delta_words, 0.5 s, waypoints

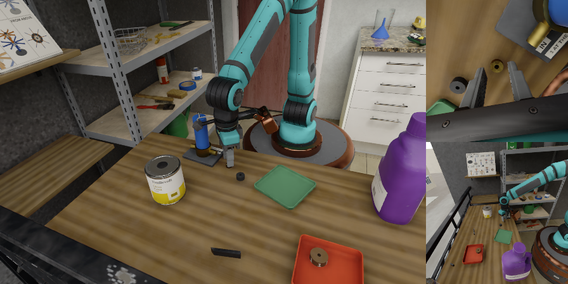R 6 512 641, 0 100 0, -22 0 98, 32. Camera 542, -5 57 82, 100 9 0

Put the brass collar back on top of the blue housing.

R down 16 near 1 tipaway 0
